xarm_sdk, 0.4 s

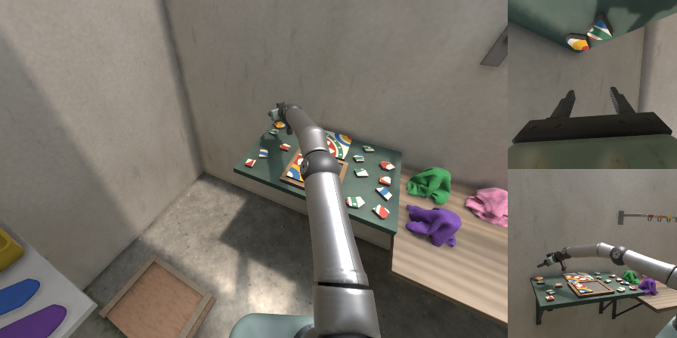R 965 87 146, 87 22 -45, -34 92 -21, 66. Camera 15 154 665, 72 4 -70, 5 -100 0
arm.set_servo_cartesian([965.2, 87.4, 146.2, -155.3, 60.6, -137.6])
arm.set_gripper_position(514)

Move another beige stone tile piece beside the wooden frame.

arm.set_servo_cartesian([979.7, 92.1, 143.5, -179.7, 67.7, -165.1])
